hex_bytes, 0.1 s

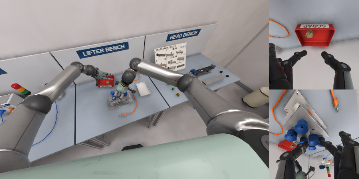R -124 588 408, -40 91 8, -24 -2 -97, 25, tips 0 -23 144, 23 76 146, 0 20 146, -23 76 146. L -309 608 611, 1 83 55, -100 0 1, 40, tips 0 30 145, 23 -102 129, 0 -28 146, -23 -98 134. Base. Camera 755, 0 79 61, 100 0 0

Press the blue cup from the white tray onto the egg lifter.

8117FC807801840800EBF800800800800800800800800800800800800800800800800800800AEE800800800800800800800800800800800800800800800
